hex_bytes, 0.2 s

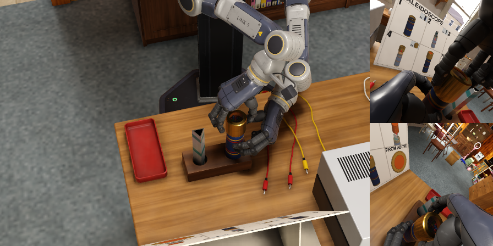R 78 1142 892, 0 100 0, -95 0 -31, 61, tips 15 9 125, 24 84 126, 7 85 126, -10 40 66, -21 39 60. L 82 1213 893, -91 37 -20, -22 0 98, 36, tips 15 -21 124, 23 -71 125, 6 -72 125, -10 -43 56, -22 -42 51. Base. Camera 1311, -3 79 62, 100 4 0

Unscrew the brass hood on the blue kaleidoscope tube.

8008008008008008005E5800800800800800800800800800800800800800800800800800800800800800C77800800800800800800800800800800800800800800800800800800
